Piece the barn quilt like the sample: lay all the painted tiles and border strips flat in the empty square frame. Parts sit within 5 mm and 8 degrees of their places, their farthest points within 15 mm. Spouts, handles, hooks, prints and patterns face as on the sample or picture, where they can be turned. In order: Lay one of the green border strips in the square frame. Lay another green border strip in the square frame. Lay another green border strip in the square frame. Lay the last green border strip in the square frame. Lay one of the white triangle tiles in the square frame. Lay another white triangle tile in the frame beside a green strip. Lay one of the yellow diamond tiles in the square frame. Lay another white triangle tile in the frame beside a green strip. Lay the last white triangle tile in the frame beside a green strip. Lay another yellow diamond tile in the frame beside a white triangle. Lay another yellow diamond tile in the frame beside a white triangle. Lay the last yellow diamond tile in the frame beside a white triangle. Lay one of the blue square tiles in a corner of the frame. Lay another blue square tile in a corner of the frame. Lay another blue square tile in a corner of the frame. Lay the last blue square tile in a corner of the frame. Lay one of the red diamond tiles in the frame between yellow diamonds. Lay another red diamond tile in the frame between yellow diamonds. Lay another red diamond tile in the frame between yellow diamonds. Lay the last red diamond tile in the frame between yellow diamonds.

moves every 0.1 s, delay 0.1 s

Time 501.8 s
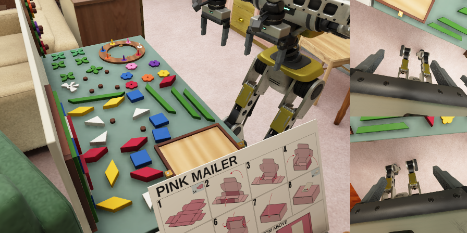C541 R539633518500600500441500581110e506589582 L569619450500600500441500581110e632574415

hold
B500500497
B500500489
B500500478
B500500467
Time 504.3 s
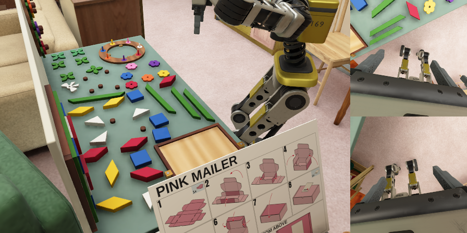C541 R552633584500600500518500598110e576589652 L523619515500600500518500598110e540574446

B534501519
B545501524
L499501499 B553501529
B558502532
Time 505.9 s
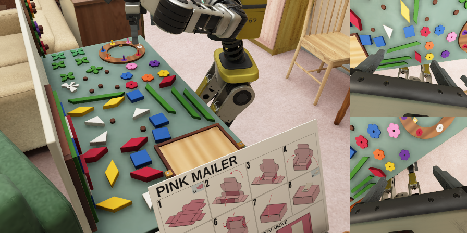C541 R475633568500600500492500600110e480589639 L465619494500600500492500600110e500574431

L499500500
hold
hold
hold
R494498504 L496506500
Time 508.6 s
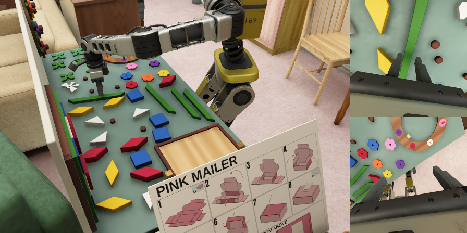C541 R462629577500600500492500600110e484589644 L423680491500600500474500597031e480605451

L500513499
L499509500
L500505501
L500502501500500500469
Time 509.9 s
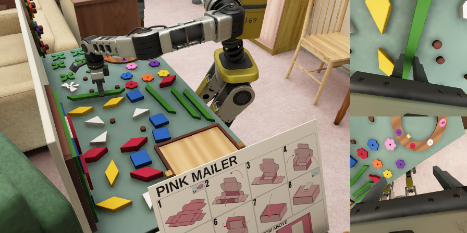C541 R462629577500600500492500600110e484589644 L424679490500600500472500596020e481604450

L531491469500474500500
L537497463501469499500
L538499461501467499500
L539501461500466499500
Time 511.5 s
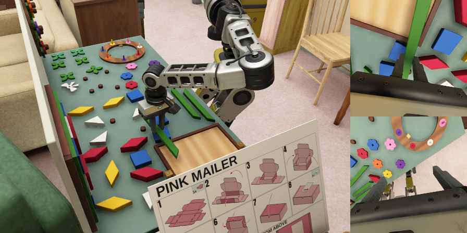C541 R462629577500600500492500600110e484589644 L489674426500600501420500441020e557601409

L539500460500467499500
L538500461500467499500
L538501461499466500500
L539501461499466500500e530503515
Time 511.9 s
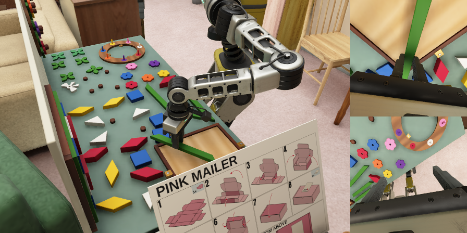C541 R462629577500600500492500600110e484589644 L506674409500600501459501409020e577604415

L539500461500467499500e525505514
L538499461500467500500e519504512
L537500462500468500500e515502510
L534504466500471499500e510502507
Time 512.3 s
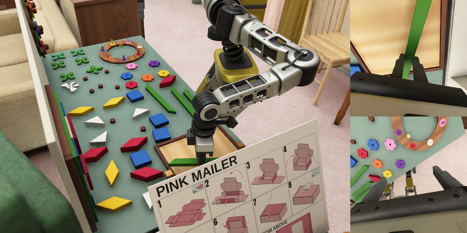C541 R462629577500600500492500600110e484589644 L524674392500600501511501401020e588606421

L527507472499477499500e505504504
L516511483499486500500
L507513493500494500500
L502509497500498500500
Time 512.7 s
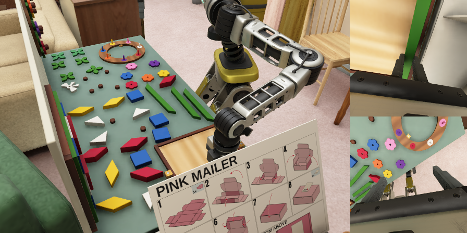C541 R462628577500600500492500600110e484589644 L536677380500600501544501410020e591607423

hold
hold
hold
L500501502
L501502503
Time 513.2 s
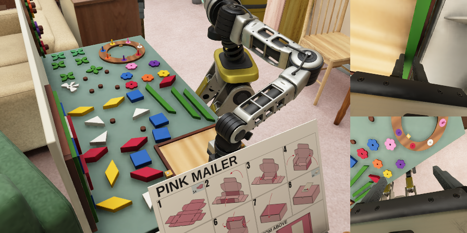C541 R462629577500600500492500600110e484589644 L536679379499600501546501411020e591608423

L501503502
L500504501
L499505500
L500506500
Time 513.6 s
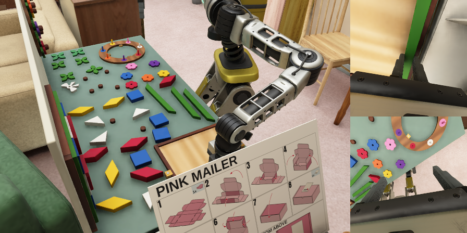C541 R462629577500600500492500600110e484589644 L536681380500600501546501411020e591608423

L500506500
L501504499
L501503499
L501502499500500500510
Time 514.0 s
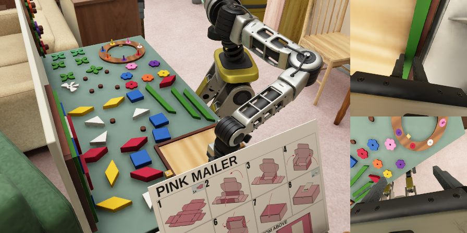C541 R462629577500600500492500600110e484589644 L536683380500600501546501411020e591608423

L500501500500500500506
hold
hold
L500498500
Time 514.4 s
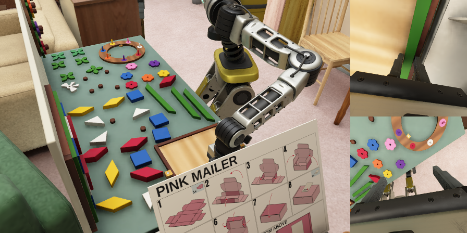C541 R462629577500600500492500600110e484589644 L537684380500600501546501411026e590608423

L500492500
L499484502500501500500
L492480509500506500500e503498502
L483479519500512499500e499498499
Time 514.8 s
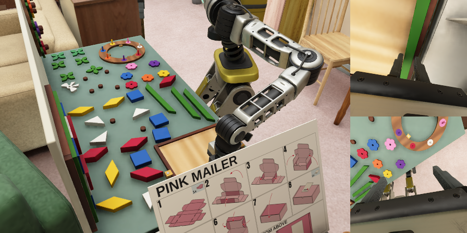C541 R462629577500600500492500600110e484589644 L536680380499600500545501411026e591607423

L472486531500520499500e495497496
L464495541500526500500e490497493
L460499545500529500500e484497489
L460499545500530500500e478496486
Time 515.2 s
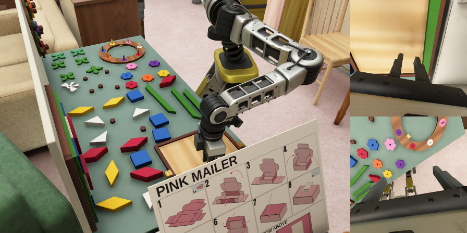C541 R462628577500600500492500600110e484589644 L525674393500600500518500402026e589606422

L460499545501529500500e472496484
L460499545501529500500e465496483
L460499546500529500500e460496483
L461499546500529500500e456496485
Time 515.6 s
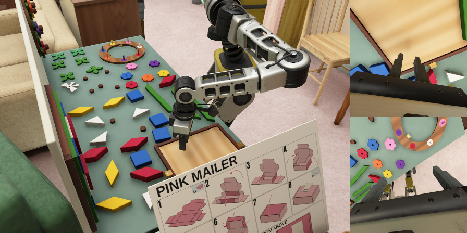C541 R462629577500600500492500600110e484589644 L507674413501600500473500404026e577604415

L466499547501529500500
L473498549501528500500
L484499555501528500500
L493499559500527501500
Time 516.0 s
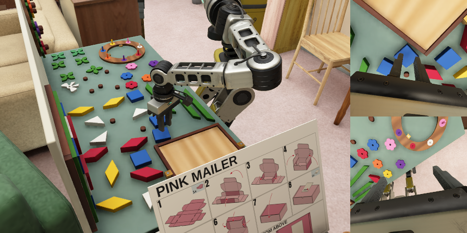C541 R462629577500600500492500600110e484589644 L492673434501600500434501425026e557602409

L498499561500527501500
L499499561501527500500
L499499561501527500500e440494510
L499499561500528500500e434494517
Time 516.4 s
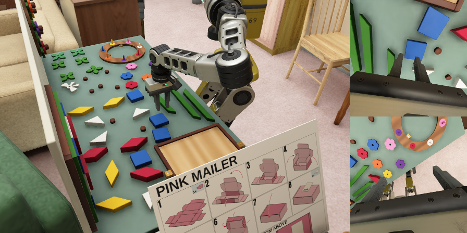C541 R462629577500600500492500600110e484589644 L489673461500600499409500459026e536601409

L499498561500528500500e432495526
L499499561501527500504e433497536
L499499557501525500500
L499499552501523500500
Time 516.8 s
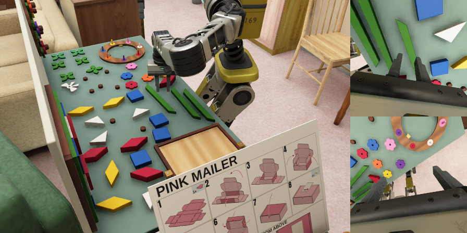C541 R462629577500600500492500600110e484589644 L489672488500600499400500500030e506598421

L499499538501517500500
L500499523501510500500
L500500510500505500500
hold
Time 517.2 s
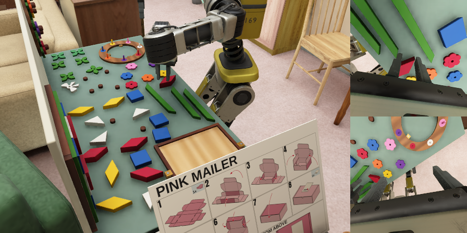C541 R462629577500600500492500600110e484589644 L488672505500600500404500526030e490599435

hold
hold
B500500503
B500500511
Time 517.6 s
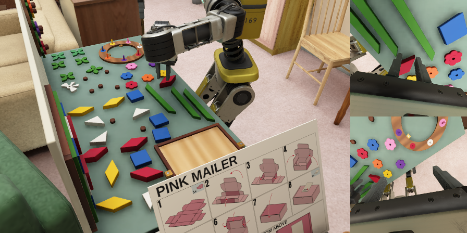C541 R462629577500600500492500600110e484589644 L488672506500600499404500528030e489599436

B500500522
B500500533
B500500544
B500500553
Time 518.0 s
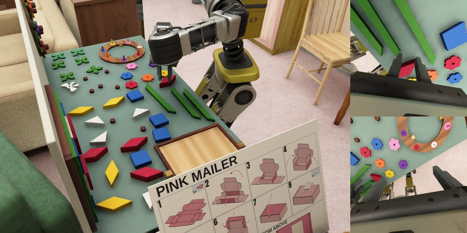C541 R460629571500600500486500599110e478589639 L491672501500600499402500522030e496599432

R500500499 B500500561
B500500568
B500500573
L501500499 B500500575
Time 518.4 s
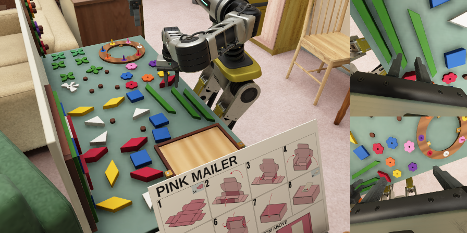C541 R455629553500600500468500595110e460589623 L499672490500600499400500503030e517599423

B500500576
L500500500 B500500575
B500500573
B500500569
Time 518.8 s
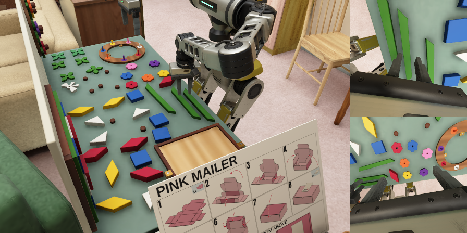C541 R455629529500600500447500585110e444589599 L512672478500600500402500480030e545599417

B500500563
B500500555
B500500546
B500500536
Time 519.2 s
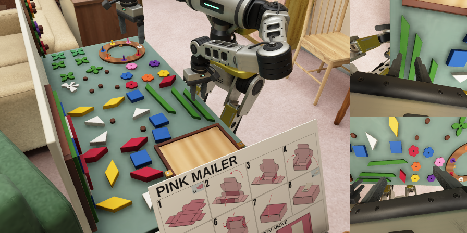C541 R459629510500600500431500572110e434589575 L525672471500600500408500461030e569599417

B500500525
B500500514
R499500501 L499500501
hold
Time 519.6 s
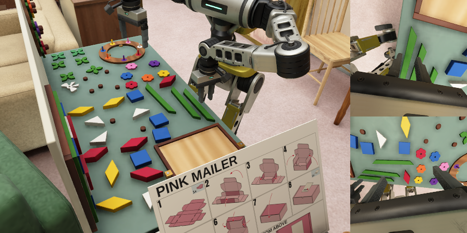C541 R462629502500600500425500566110e432589565 L531672469500600500411500454030e580599419

R500500501
hold
hold
hold
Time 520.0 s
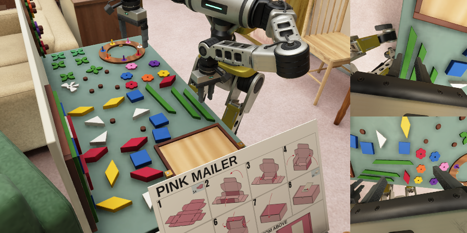C541 R462629502500600500425500566110e432589566 L530672469500600500411500454030e579599419

L500504499
L501509498500499500500
L501515498
L501519498
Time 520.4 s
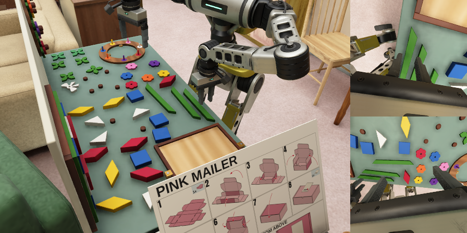C541 R462629502500600500425500566110e432589566 L531675468501600500412500453030e579600419

L501516499
L500511499500499501500
hold
L500501500500500500500
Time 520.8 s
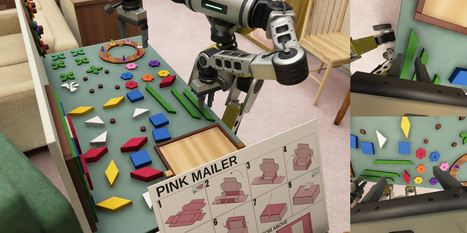C541 R462629502500600500425500566110e432589566 L531681468500600500412500452030e580604419

L500500500
hold
L500501500
L499505500500501500500
L498510500
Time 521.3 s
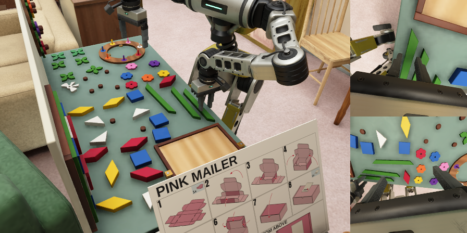C541 R462629502500600500425500566110e432589566 L531681468500600500412500452030e580605419

L498511500
L499509500
L500505500
L501502500
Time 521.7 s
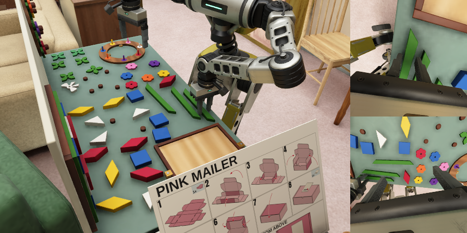C541 R462629502500600500425500566110e432589566 L530686468500600500412500453030e578607420

hold
L500500500
L500500500500500500470
hold
hold
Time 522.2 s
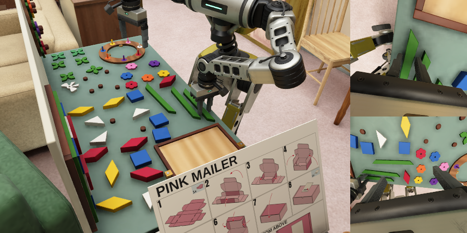C541 R462629502500600500425500566110e432589566 L530686468500600500412500453028e579607420

hold
L500499500
L500493500
L500486500
L501479497
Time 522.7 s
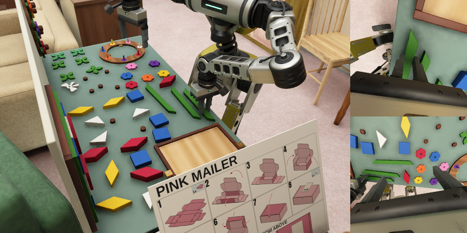C541 R462629502500600500425500566110e432589566 L530685468500600500412500453020e579607420

L504474490
L510479477
Re500500500 L516488465e543486499
L520495458e548489502
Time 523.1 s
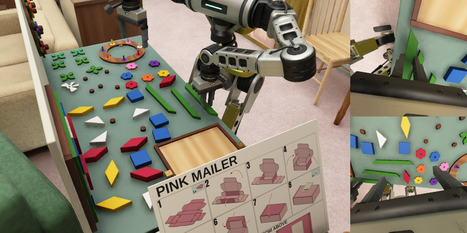C541 R462629502500600500425500566110e432589566 L532675462500600499412500453020e586601419

L521499455500501500500
L521500453
L521500453
L521501453
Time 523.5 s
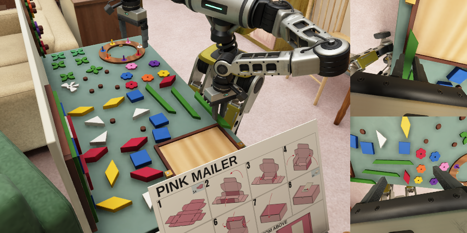C541 R462629502500600500425500566110e432590566 L542674443500600500411500454020e608598421

L521501453
L521500454
L521500454
L519502458
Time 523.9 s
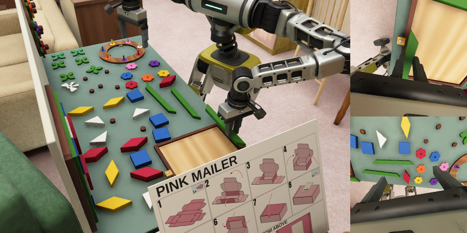C541 R462629502500600500425500566110e432589566 L551674422500600500411500454020e621599426

L516505465
L510509478500500500500e502500500
L505511490e499500499
L501508497e497500498
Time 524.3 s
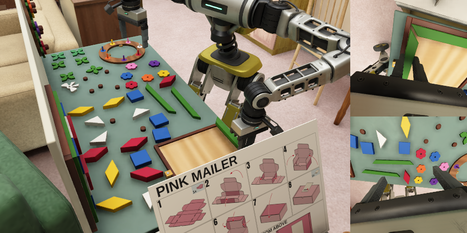C541 R462628502500600500425500566110e432589566 L559676407500600500411500454020e624599428

hold
hold
hold
L500502500
L499505500
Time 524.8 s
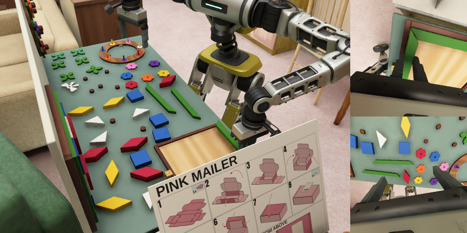C541 R462629502500600500425500566110e431589566 L559678406500600500411500454020e624599427

L499509500
L500512500
L501510500
L501506500
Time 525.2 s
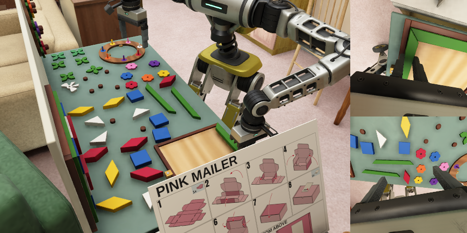C541 R462629502500600500425500566110e431589566 L559682406500600500411500454020e622600427

L500503500
L500501500500500500510
L500501500500500500506
hold
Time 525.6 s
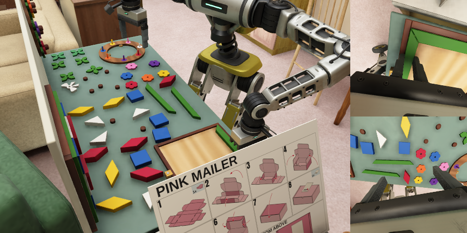C541 R462629502500600500425500566110e431589566 L559684406500600500411500454026e622601427

hold
L500499500
L500493500
L499487501
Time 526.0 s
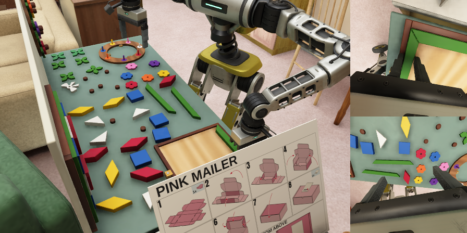C541 R462629502500600500425500566110e431589566 L559684406500600500411500454026e622601427

L496481506
L491479514501500500505
L484485526
L477493537500500500500
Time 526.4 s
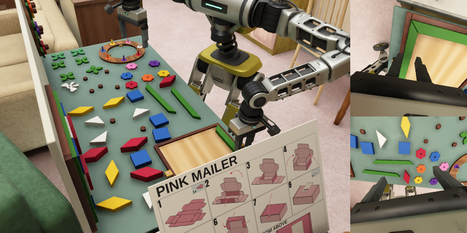C541 R462629502500600500425500566110e431589566 L556675411500600500411500454031e623599427

Re500500501 L474498541e478496490
L473499542e472494489
L473499542
L473500543
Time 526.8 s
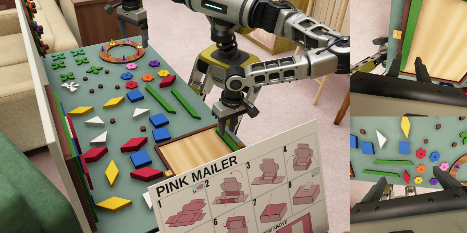C541 R462629502500600500425500566110e432589566 L544674429500600500411500454031e614597423

L473501543
L473500542
L473500542
L473500542e451502499
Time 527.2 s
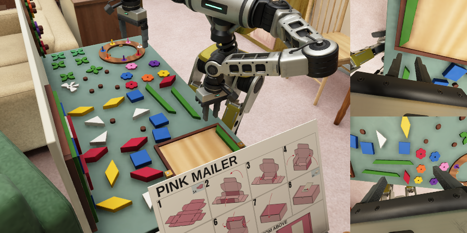C541 R462629502500600500425500566110e432589566 L532674448500600500411500454031e597598419

L473500542e448501503
L474501541
L479506534
L484511525
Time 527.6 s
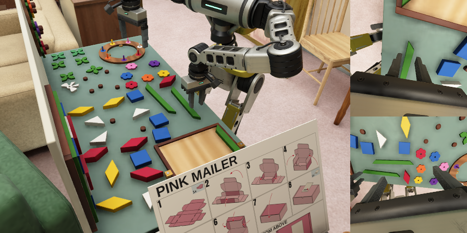C541 R462628502500600500425500567110e432589566 L520675466500600500411500454031e575599420

L490513514
L496513506
L499508501
L501503500
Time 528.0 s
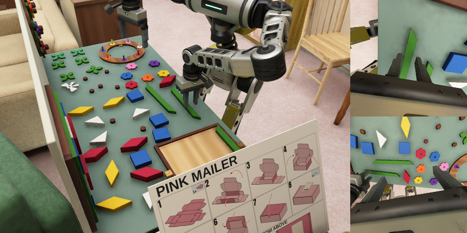C541 R462629502500600500425500566110e432589566 L517680471500600500411500454031e565604422

hold
hold
L499506499
L499512499500501500500
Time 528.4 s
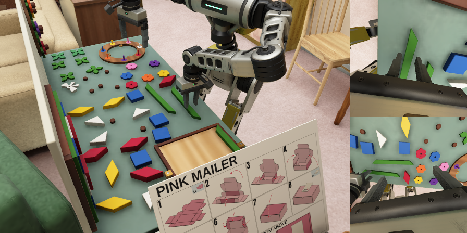C541 R462629502500600500425500566110e432589566 L517681471500600500411500454031e566604422

L500512500
L500509500
L500505500
L500502500500500500469
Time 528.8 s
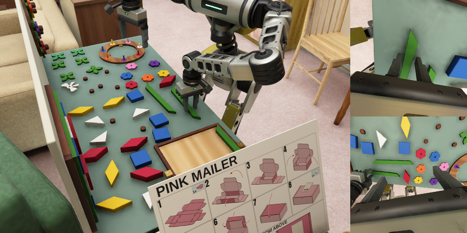C541 R462629502500600500425500566110e432589566 L517686471500600500411500454031e565607423

hold
hold
hold
L500499500
L500493500
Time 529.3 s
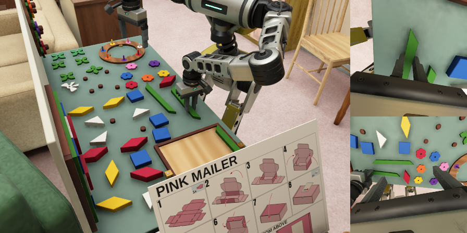C541 R462629502500600500425500566110e432589566 L517686471500600500411500454020e565607423

L500486500
L501478498500497500500
L501473495500493500500
L504479488500485500500
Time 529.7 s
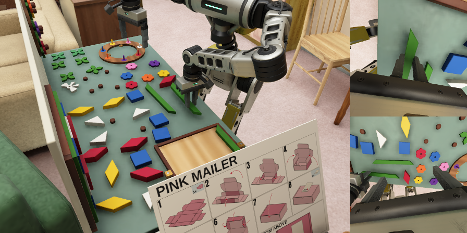C541 R462629502500600500425500566110e432589566 L517678470500600500413500452020e566604422

L506489482500476500500e517490495
L507495476500469500500e521493495
L508498473500466500500e524500496
L508500473500465500500e525502496
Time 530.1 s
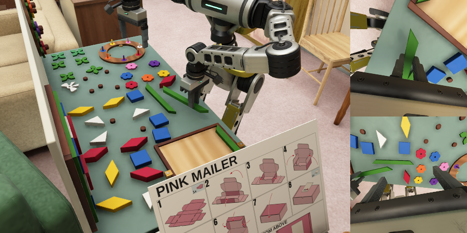C541 R462629502500600500425500566110e432589566 L520674462500600500438500422020e574600420

L508501473500465500500
L508500473499465500500
L509500473499465500500
L509500473500465500500
